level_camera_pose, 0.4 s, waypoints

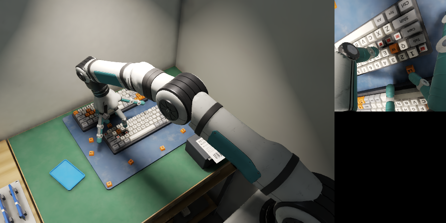R -151 836 671, 30 95 -7, -69 27 68, 74, tips 0 -45 146, 113 -37 129, 27 37 147, -26 36 146, -113 -37 129. Base. Camera 895, 4 75 65, 100 -5 0
R462709418530595493431527568074t500500500i500500500m500500500r500500500l500500500 B500500500

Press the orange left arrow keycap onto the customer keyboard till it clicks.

R460706418524597494426522564063t500507500i501499499m496494500r504494500
